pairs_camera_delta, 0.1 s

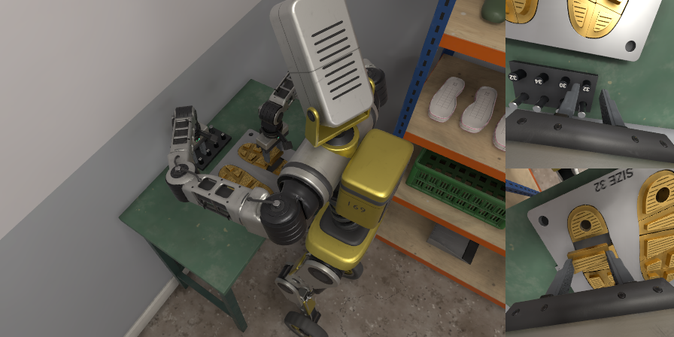R 72 -54 1352, 8 55 83, -68 64 -36, 56. L -191 -47 1378, 9 56 82, -62 68 -40, 35. Base. Camera 1169, -8 -56 -83

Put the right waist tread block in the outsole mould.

R: position x=+3 y=+18 z=+3 rotation rx=-0.1 ry=-0.3 rz=-0.4 grip=-8 | L: position x=-3 y=-1 z=+12 rotation rx=+0.0 ry=-1.8 rz=-1.8 | base forward=+0 left=+0 turn_left=+0.0
